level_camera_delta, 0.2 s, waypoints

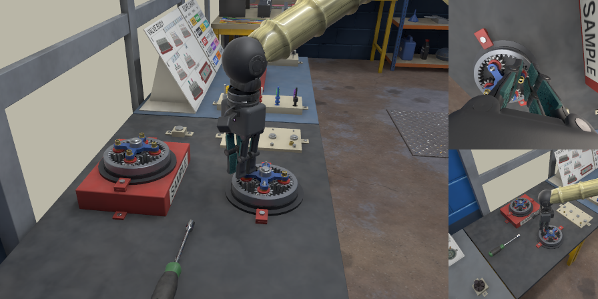R 38 436 742, -1 100 0, -66 0 75, 15. Base. Camera 509, 0 47 88, 100 0 0

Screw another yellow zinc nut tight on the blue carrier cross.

R512500495500400500500 B500500500
